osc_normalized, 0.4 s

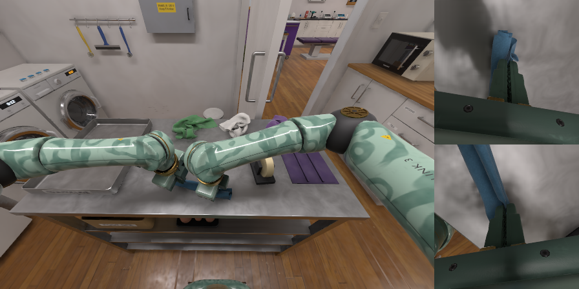R 404 5 32, 22 -9 -97, 91 -34 24, 3. L 434 125 32, 23 -10 -97, 90 -36 25, 2. Base. Head 0 45. Camera 163 0 477, 71 0 -71, 0 -100 0

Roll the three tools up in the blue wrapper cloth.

[0.008, 0.000, -0.007, 0.040, 0.099, 0.001, 1.00, 0.009, -0.001, -0.007, 0.049, 0.106, -0.001, 1.00, 0.000, 0.000, 0.000, 0.000, 0.000]
